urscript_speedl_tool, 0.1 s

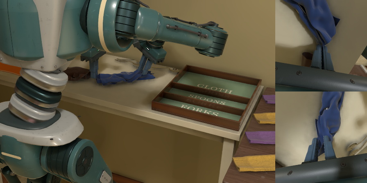R 28 672 1462, -30 94 17, -64 -34 69, 15. L -161 690 1453, -1 100 -1, -43 -1 -90, 2. Base. Camera 719, 0 46 89, 100 -1 0

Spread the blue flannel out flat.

speedl(in_tool([-0.001, -0.007, 0.011, 0.08, 0.07, -0.28]), a=5) # right
rq_move(221) # right
speedl(in_tool([0.000, 0.000, 0.000, 0.00, 0.00, 0.00]), a=5) # left
rq_move(255) # left
set_base([0.000, 0.000, 0.00])
